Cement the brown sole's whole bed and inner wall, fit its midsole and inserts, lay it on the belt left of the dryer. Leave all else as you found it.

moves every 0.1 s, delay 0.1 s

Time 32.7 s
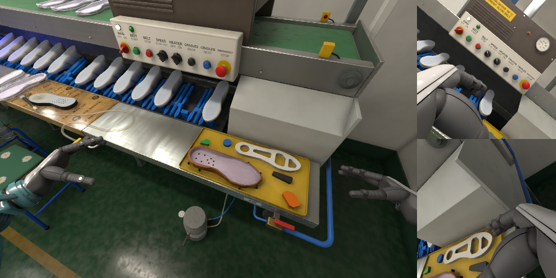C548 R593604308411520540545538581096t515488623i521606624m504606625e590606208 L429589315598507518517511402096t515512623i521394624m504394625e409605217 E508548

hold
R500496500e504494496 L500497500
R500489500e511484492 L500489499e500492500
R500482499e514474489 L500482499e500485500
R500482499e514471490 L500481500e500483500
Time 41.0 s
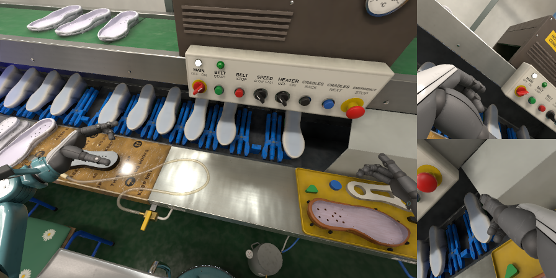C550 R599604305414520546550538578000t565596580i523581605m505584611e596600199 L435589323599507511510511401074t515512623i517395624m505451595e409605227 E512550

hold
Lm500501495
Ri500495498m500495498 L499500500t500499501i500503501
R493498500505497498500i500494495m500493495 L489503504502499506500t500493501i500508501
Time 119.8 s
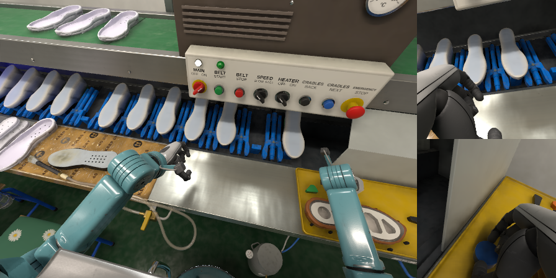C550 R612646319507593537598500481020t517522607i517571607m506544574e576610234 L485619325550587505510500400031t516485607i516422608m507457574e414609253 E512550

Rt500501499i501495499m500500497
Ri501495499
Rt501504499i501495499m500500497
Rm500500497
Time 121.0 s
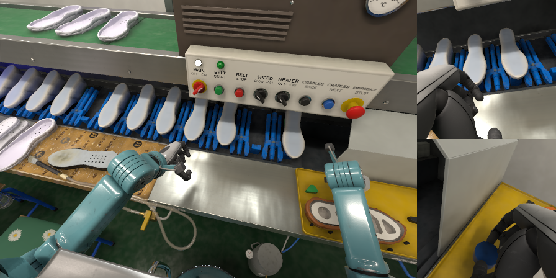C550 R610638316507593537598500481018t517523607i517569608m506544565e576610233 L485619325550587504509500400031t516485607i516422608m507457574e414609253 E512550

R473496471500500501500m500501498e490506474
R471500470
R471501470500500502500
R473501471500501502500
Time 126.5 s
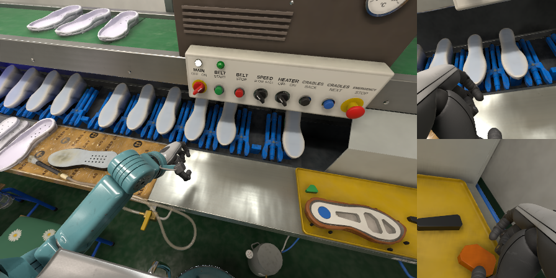C550 R670642268491598517590500544029t516516607i516577607m506543574e613581189 L485619325550587505510500400031t516485607i516422608m507457574e414609253 E512550

R500514500500500499500e499504503
R500507500
hold
hold
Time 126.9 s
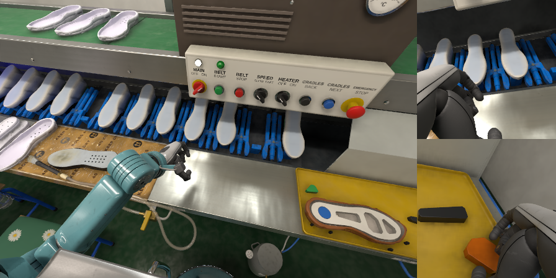C550 R669646268492598517590500544029t516516607i516577607m506543574e613582190 L485619325550587505510500400031t516485607i516422608m507457574e414609253 E512550

Rt500502500i500497500
Rt501508499i501492500
Rt501507500i500496500
R500501500t500503499i500498499m500500499
Rt500498500i500498500m500500501
Rt500496500i501495500
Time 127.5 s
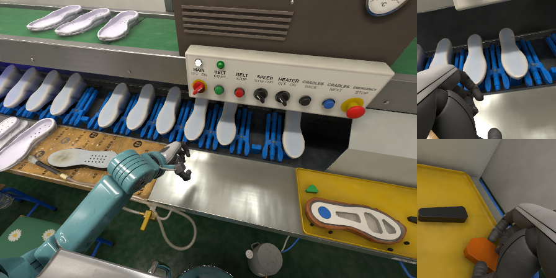C550 R669646268492598517590500544020t516523606i517572607m506543574e613582190 L485619324550587505510500400031t516485607i516422608m507457574e414609253 E512550

Rm500500501
Rt500499500i500501500
Rt500503500i500500499m500500499
Rt500503500m500500497
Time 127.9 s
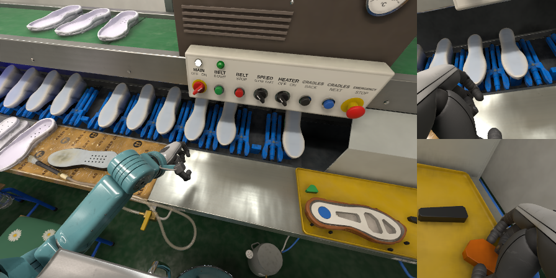C550 R669646268492598517590500543022t516519606i517570607m506543575e613582190 L485619324550587504510500400031t516485607i516422608m507457574e414609253 E512550

Ri500498500
Ri500498500m500500497
Rt500501500i500497500m500500497
Rt500502499m500500497
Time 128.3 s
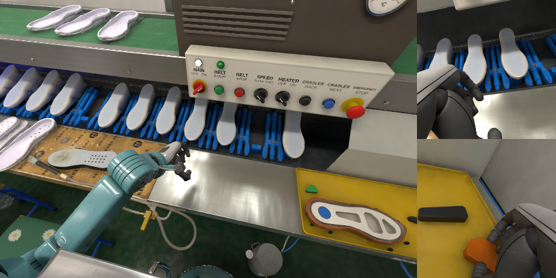C550 R669646268492598517590500544020t517521607i517569607m506543571e613582190 L485619324550587505510500400031t516485607i516422608m507457574e414609253 E512550

hold
hold
R499488500499501501500
R497476501498502502500
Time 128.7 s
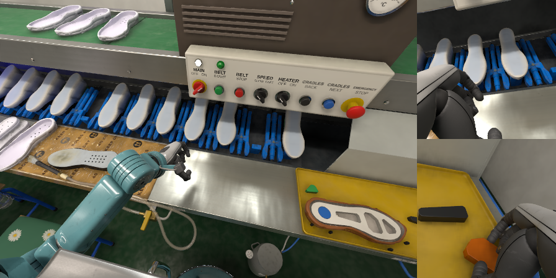C550 R669644268492598516590500543019t517522606i517569608m506543569e613581189 L485619324550587504510500400031t516485607i516422608m507457574e414609253 E512550

R487474506496505503500
R474481511494508504500
R466490515494510503500
R462496516495511502500i501496499m500501498
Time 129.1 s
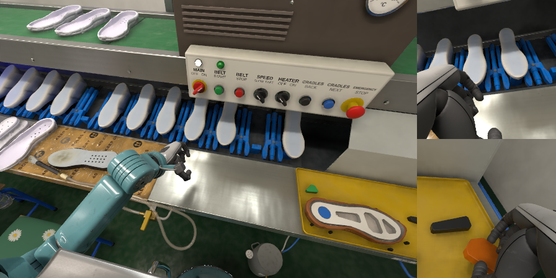C550 R660636272489599510594507533019t517522606i517569608m506543569e614581191 L485619324550587505510500400031t516485607i516422608m507457574e414609253 E512550

R459500515497512501500t500502500
R459500515498513499500i501495498m500500497e493516516
R459501515499514498500t500503499m500500497e491518519
R459500515500515498500
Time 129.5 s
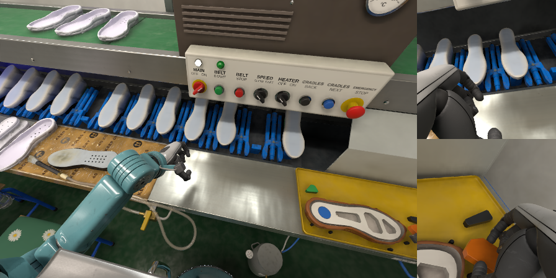C550 R645636278491599509598507517019t517522607i517569608m506544566e612586195 L485619325550587505510500400031t516485607i516422608m507457574e414609253 E512550

R460501515502516498500m500501498
R462501514504517498500m500501498
R468502511504516498500
R475504508504513498500
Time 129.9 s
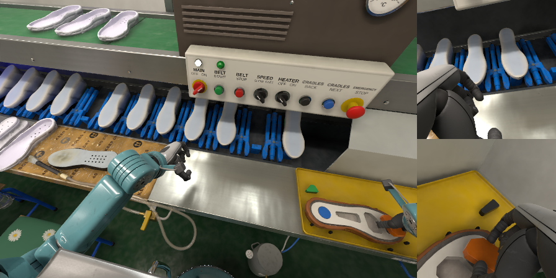C550 R628636284498599515600503491019t517523607i517569607m506545563e603598206 L485619324550587505510500400031t516485607i516422608m507457574e414609253 E512550

R483507506503511499500
R489508504503508499500
R494506502501504499500
R498502500500501500500
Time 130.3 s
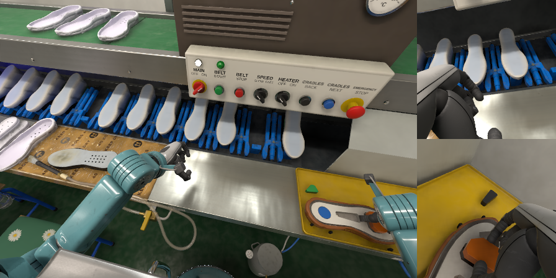C550 R622639286502598519598502479019t517523607i517569607m506545563e597602210 L485619324550587505510500400031t516485607i516422608m507457574e414609253 E512550

R500500500
hold
hold
R501500501501500498500
R501501501502499495500
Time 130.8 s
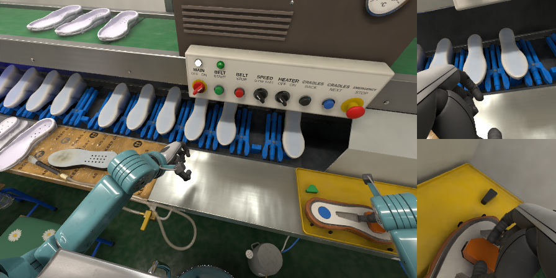C550 R622639286502598519598502479019t517523607i517569607m506545563e597602210 L485619325550587505510500400031t516485607i516422608m507457574e414609253 E512550

R501504501502499496500e501498496
R500506500e501498497
hold
hold
